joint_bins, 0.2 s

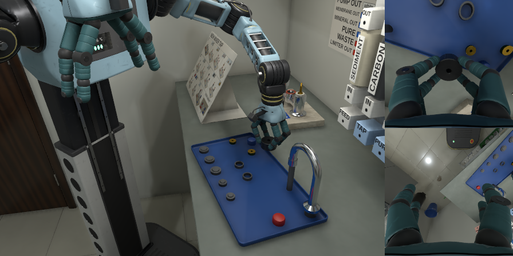R joints -22 134 47 119 -47 84 143, 366 -188 444, 0 0 -100, 0 100 0, 112, tips 19 -66 131, 19 66 131, -19 66 131, -19 -66 131. L joints 44 62 -72 105 -116 74 -153, 413 288 74, 0 0 -100, -96 27 0, 29, tips 19 23 130, 19 -23 130, -19 -23 130, -19 22 130. Torso joints 827. Base. Camera 717 -435 586, -56 66 -51, 79 61 -7

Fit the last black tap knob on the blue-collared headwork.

128 128 128 128 128 128 128 255 128 128 128 128 128 128 128 128 128 128 128 128 130 154 139 128 148 130 138 32 128 126 127 128 131 126 128 133 126 128 124 126 128 128 128 128
